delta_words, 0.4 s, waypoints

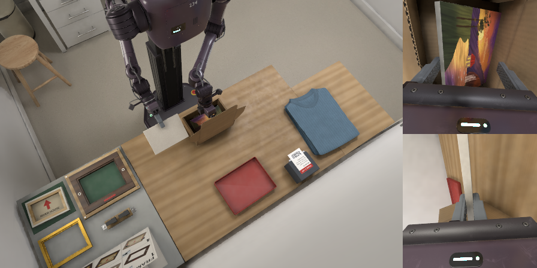R -145 1324 558, 45 54 -71, -29 84 46, 11. L 91 1413 634, 17 95 -27, 50 -32 -81, 104. Base. Camera 1479, 3 93 36, 100 -4 0

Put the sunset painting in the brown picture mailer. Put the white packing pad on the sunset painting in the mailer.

R right 0 tipaway 0 close 11 L right 1 down 25 tipaway 7 tipleft 4 open 4 B500500500
